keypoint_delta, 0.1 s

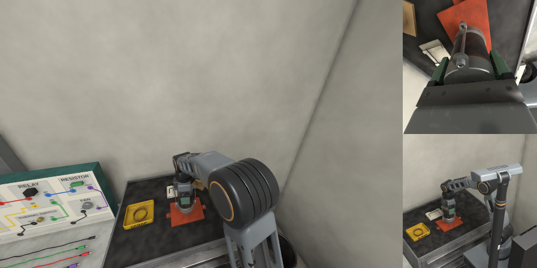R -75 540 437, 0 100 -1, 11 -1 -99, 74. Base. Camera 673, 0 46 89, 100 0 0

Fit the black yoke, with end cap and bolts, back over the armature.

R501506500501500490499500510 B500500500
